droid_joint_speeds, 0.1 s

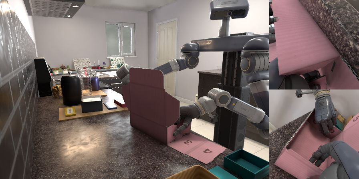R joints 20 73 -64 55 100 -85 -69, 558 -42 51, -1 8 -100, -16 98 8, 32, tips 15 27 124, 24 74 126, 6 74 125, -10 40 63, -21 39 57. L joints 63 27 -74 112 29 -55 -73, 547 172 31, 79 28 -54, -29 95 7, 0, tips 13 -39 124, 24 -51 125, 5 -50 123, -10 -43 56, -22 -42 51. Torso joints 572. Base. Camera 975 643 350, -47 -86 -22, -88 48 -2

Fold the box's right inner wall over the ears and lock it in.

[0.01, -0.01, 0.00, 0.04, -0.01, 0.00, 0.02, 0.74, 0.001, 0.012, -0.005, 0.003, -0.021, -0.006, 0.000, -0.017, -0.003, 0.000, 0.000, 0.000, 0.000, 0.000, 0.000, 0.03, -0.02, -0.02, 0.02, 0.00, 0.00, -0.01, 1.00, 0.000, 0.000, 0.000, 0.000, 0.000, 0.000, 0.000, 0.000, 0.000, 0.000, 0.000, 0.000, 0.000, 0.000, 0.000, 0.002, 0.000, 0.000, 0.00]
